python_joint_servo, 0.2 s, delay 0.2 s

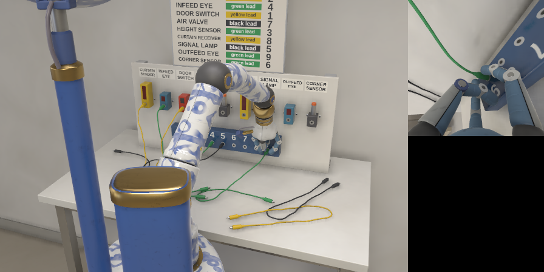R joints 30 37 -4 84 9 42 -19, 576 -306 91, 28 -10 -95, 90 -32 30, 29, tips 0 28 102, 17 9 145, -18 9 145. Torso joints 510. Base. Camera -794 -107 781, 91 2 -41, 1 -100 -2
arm.servo_j([0.519, 0.645, -0.066, 1.471, 0.161, 0.739, -0.330])
arm.gripper.move(0.029)
arm.move_thumb(0.000, 0.028, 0.102)
arm.move_index(0.017, 0.009, 0.145)
arm.move_middle(-0.018, 0.009, 0.145)
torso.move(0.510)
base.move(0.000, 0.000, 0.000)

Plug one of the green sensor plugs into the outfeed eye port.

arm.servo_j([0.521, 0.624, -0.066, 1.492, 0.162, 0.738, -0.334])
arm.gripper.move(0.028)
arm.move_thumb(0.000, 0.028, 0.100)
arm.move_index(0.016, 0.010, 0.147)
arm.move_middle(-0.017, 0.009, 0.147)
